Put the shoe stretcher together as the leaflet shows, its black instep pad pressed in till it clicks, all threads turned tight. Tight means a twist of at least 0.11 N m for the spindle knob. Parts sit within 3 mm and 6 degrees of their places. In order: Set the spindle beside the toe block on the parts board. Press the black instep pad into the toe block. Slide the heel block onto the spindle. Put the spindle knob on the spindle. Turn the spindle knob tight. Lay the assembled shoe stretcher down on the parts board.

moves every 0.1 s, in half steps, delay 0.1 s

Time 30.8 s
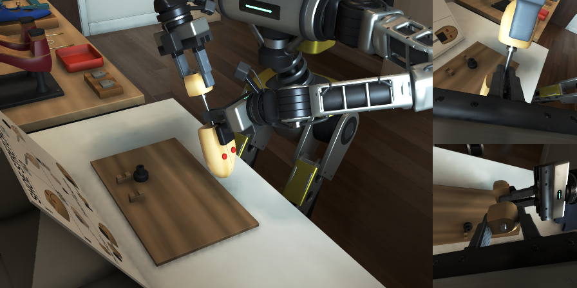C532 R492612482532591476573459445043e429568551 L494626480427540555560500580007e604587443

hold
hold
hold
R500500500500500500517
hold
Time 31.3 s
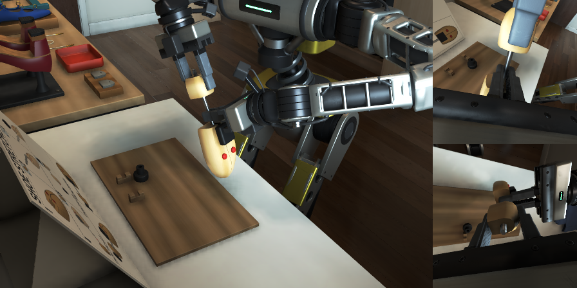C532 R492613482532591476573459445054e429568551 L494626480427540555560501580007e604587443

hold
hold
R498494502
R495484503
R488466508
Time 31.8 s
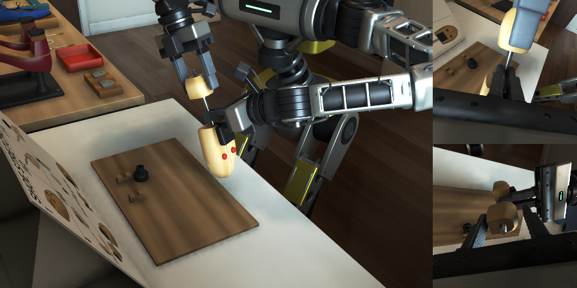C532 R492612482532591476573459445060e429568552 L494626480427541555560500580007e604587443

R479444515
R473446515501506496500
R472470509502514490500
R466508498505528481500
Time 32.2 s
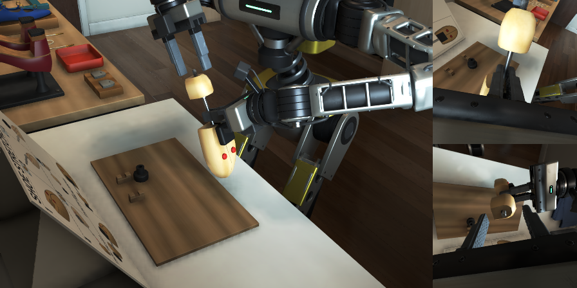C532 R487602485534591475570458443060e427565557 L494626480427540555560501580007e604587443

R457546488508548469500
R448572485511560459500
R446580486514562454500e472564554
R446580486517560450500e479564551
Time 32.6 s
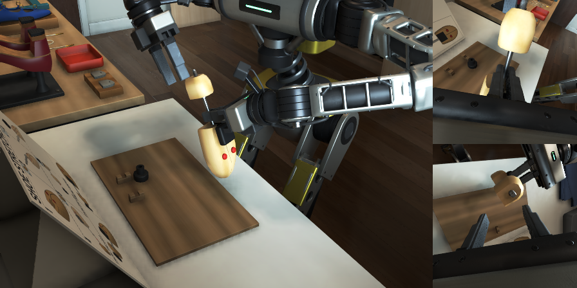C532 R477613482545583466532450420060e421577567 L494626480427541555560500580007e604587443

R445580488519558449500e486564544
R445582492524554447500e491562539
R446582494526552446500 Le498498500
R448580495526548444500
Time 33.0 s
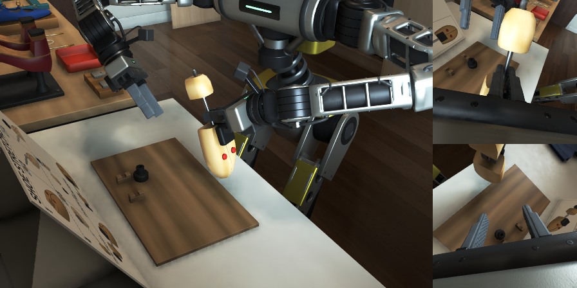C532 R465631480559568456475463410060e419591576 L494626480427541555560500580007e604587443

R448582497526544444500
R458568499522534455500
R474542499515520472500
R488520500509510485500
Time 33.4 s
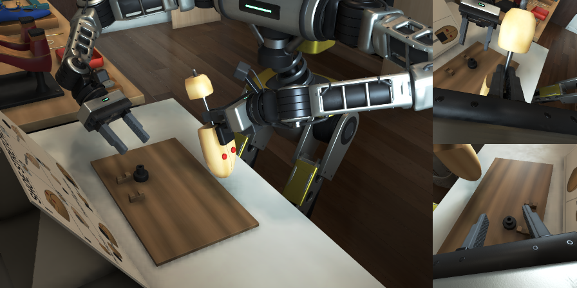C532 R455646479567554449443493418060e420602578 L494626480427541555560500580007e604587443

hold
R500500500
hold
hold
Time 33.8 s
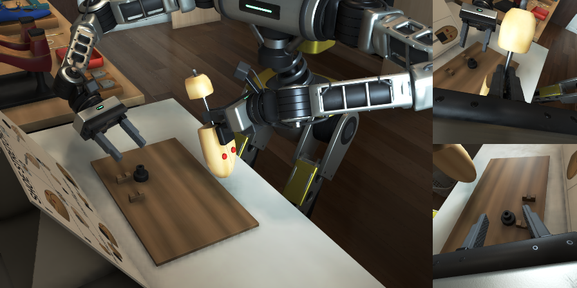C532 R453649479568551448439500421060e420604578 L494626480427541555560500580007e604587443

R502504498500500500492
R505512495
R512528492
R516540489
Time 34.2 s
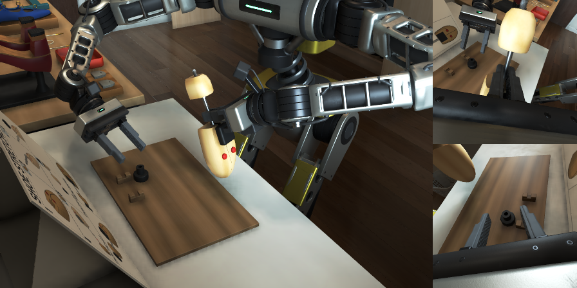C532 R455652478568551448439500421052e421606577 L494626480427541555560500580007e604587443

R519544487
R518542489500500502500
R512530492
R507518495
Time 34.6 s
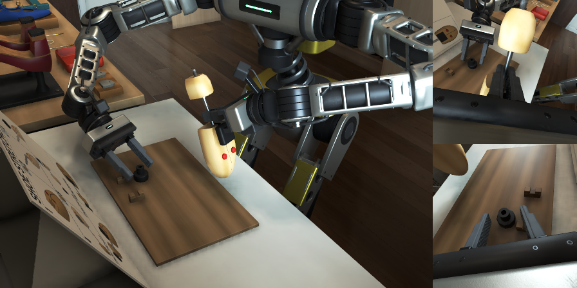C532 R458660476568551448439500421052e422609574 L494626480427541555560500580007e604587443

R502514498
hold
hold
hold
R502502502
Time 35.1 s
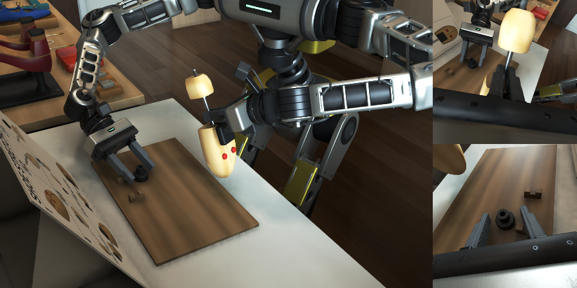C532 R459660475568551447439499421052e423611573 L494626480427540555560501580007e604587443

R504494501
R504486499
R502482498
R502488500
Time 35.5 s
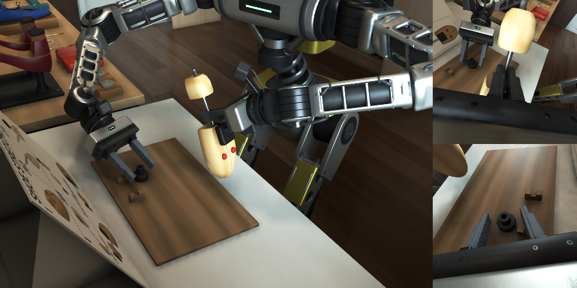C532 R459658475568552448439500421052e422609573 L494626480427540555560500580007e604587443

R500496500
hold
hold
R500500500500500500462
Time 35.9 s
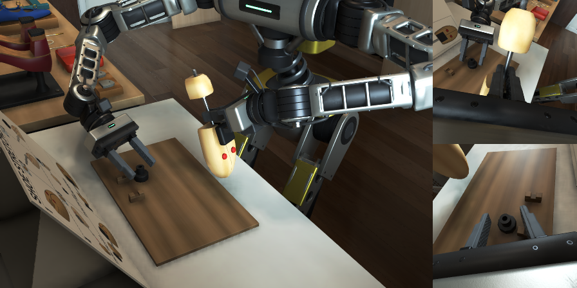C532 R459658475568552448439500421052e422609573 L494626480427541555560500580007e604587443

hold
hold
R500500500500500500496
R502500500
R504498499
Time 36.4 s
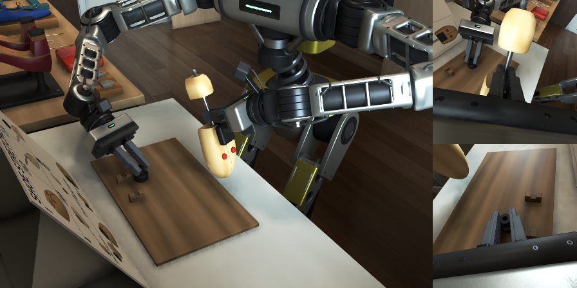C532 R459658475568552448439500421016e422609573 L494626480427541555560500580007e604587443

R509498496
R518498493
R522500492
R518500491
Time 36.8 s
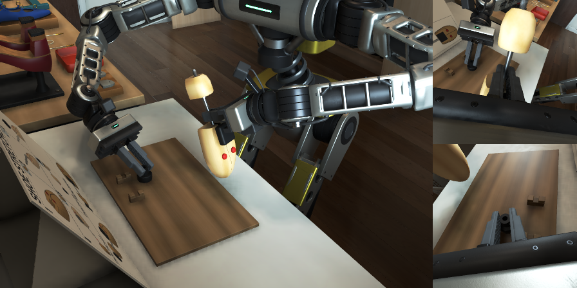C532 R463657473568552448439500421016e423609571 L494626480427541555560500580007e604587443

R511500494
R507500497
R502500500500500500530
hold
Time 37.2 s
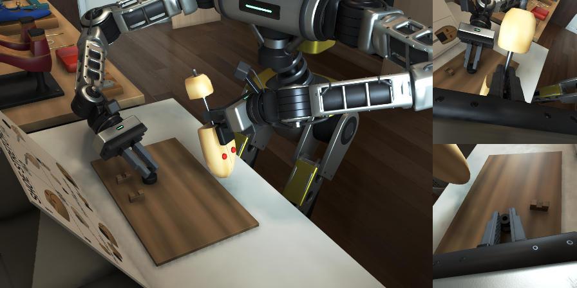C532 R464657473568552448439500421019e423609571 L494626480427541555560500580007e604587443

hold
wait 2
R500504500
R498508502
R498514502
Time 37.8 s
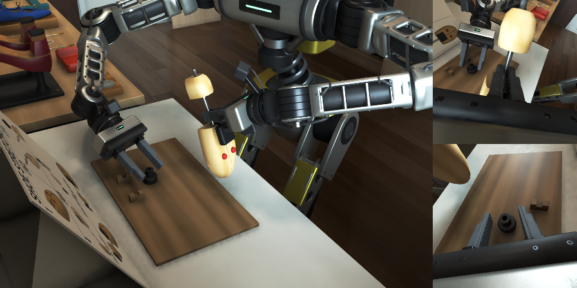C532 R464658473568552448439500421046e423609571 L494626480427541555560500580007e604587443

R497516504
R498514502
R498508502
R500504500
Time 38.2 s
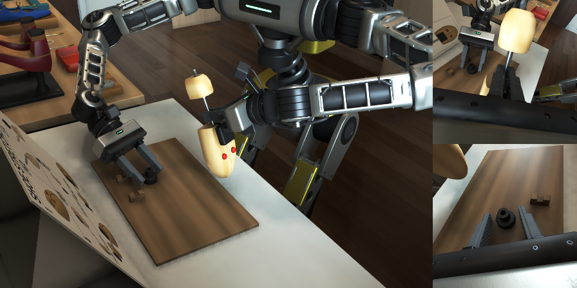C532 R464661473568552448439500421046e423611571 L494626480427541555560500580007e604587443

R500502500
hold
hold
R500500500500500500460
R500500500500500500460
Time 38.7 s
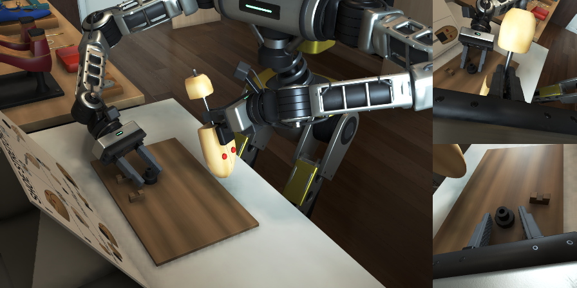C532 R463661473568552448439500421046e424611571 L494626480427541555560500580007e604587443

R500500500500500500460
hold
R502498500
R502486500
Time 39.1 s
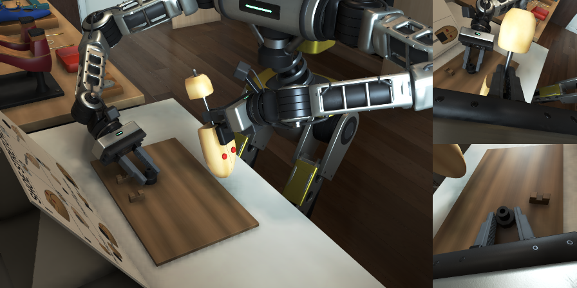C532 R464661473568552448439500421031e424611571 L494626480427541555560500580007e604587443

R500468502
R498442502501500496500
R500424502504502491500
R505426505515506472500e491472503
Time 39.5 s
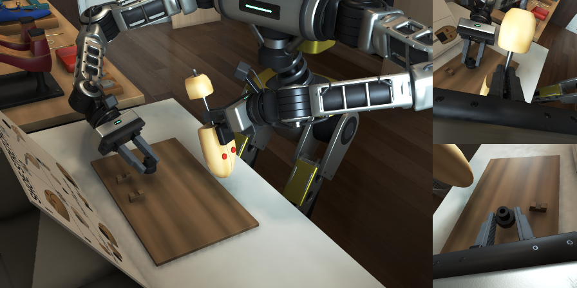C532 R463652473569551448439502421031e422608572 L494626480427540555560500580007e604587443

R509440508529508452500
R510448510539508440500
R514448513544508435500
R516448513548504435500
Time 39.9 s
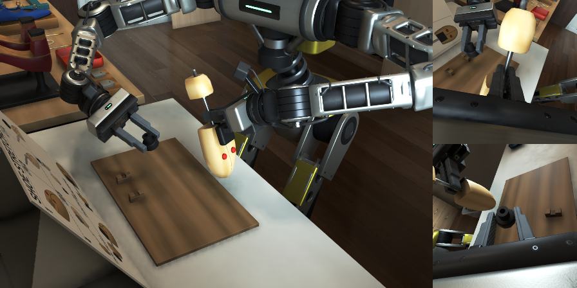C532 R466637476583531455445550433031e422605571 L494626480427541555560500580007e604587443

R516448513552498436500
R516448511554494438500
R516450513555490441500e505498474
R516450513557484443500
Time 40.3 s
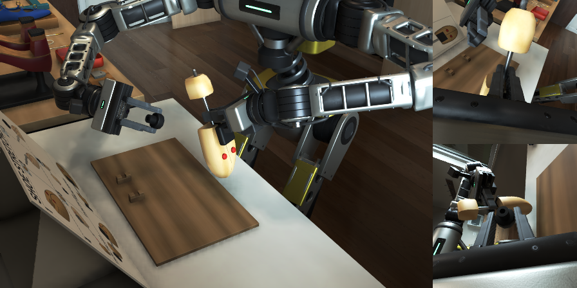C532 R470626479594505466482591462031e423606567 L494626480427541555560501580007e604587443

R516450513556480447500
R520450514558474449500
R520450514559470452500
R520452514557466453500
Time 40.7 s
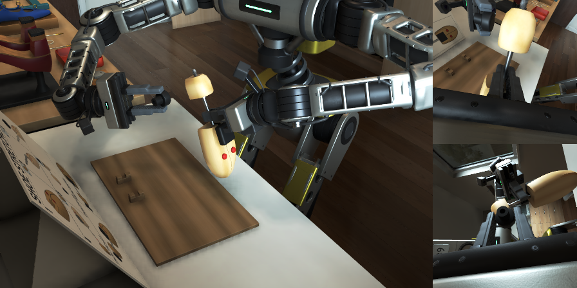C532 R473614482596479480523597506031e425607562 L494626480427541555560500580007e604587443

R520452514557460455500
R522454512556456459500e514500468
R522454512555452463500
R522452514553448467500
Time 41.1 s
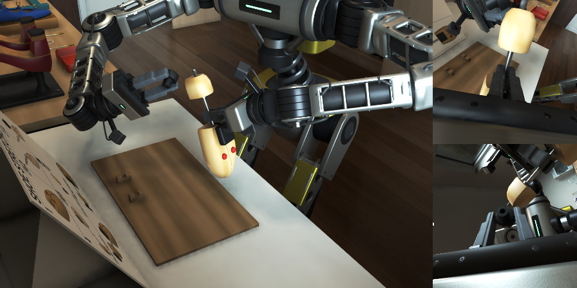C532 R478604484589454497540573555031e428608555 L494626480427541555560501580007e604587443

R522454514550444470500
R524456512548440472500
R525458510543438475500
R523472508536444480500e522500465
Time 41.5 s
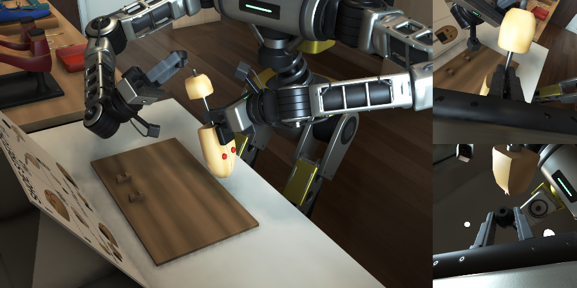C532 R483595487576436512523543588031e431608550 L494626480427541555560500580007e604587443

R522488504527456487500
R516504499514476492500
R509514497505492497500
R504510499
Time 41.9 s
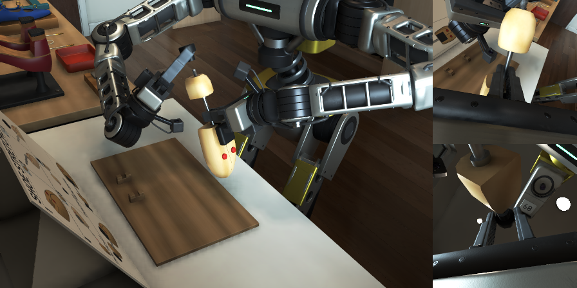C532 R487593487565427520500526596031e435609543 L494626480427540555560501580007e604587443

hold
hold
hold
R500506498
R501512496502498502500
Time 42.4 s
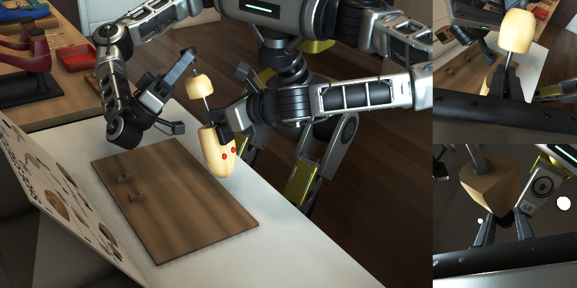C532 R487595487566427520500526597031e436611543 L494626480427541555560500580007e604587443

R503516494
R505514495502500500500
R505512497
R505512497
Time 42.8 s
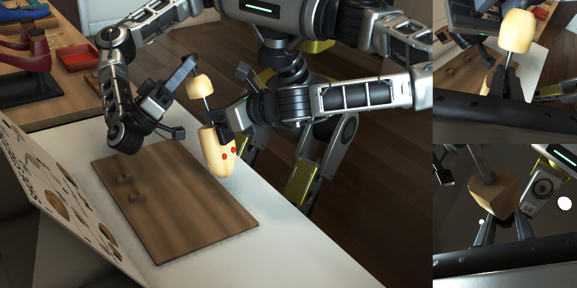C532 R488598486566427519499525597031e438612542 L494626480427541555560500580007e604587443

R502510498
R502506498
hold
hold
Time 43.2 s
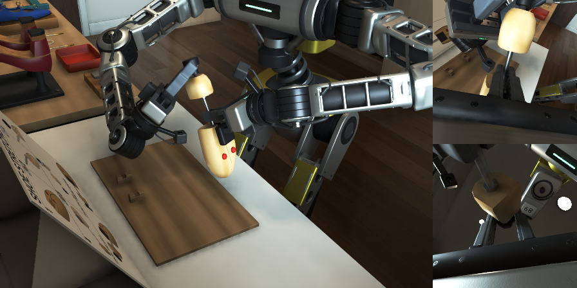C532 R488599486566427519500525597031e439613541 L494626480427541555560500580007e604587443

hold
R500500500500500500524
hold
hold
hold
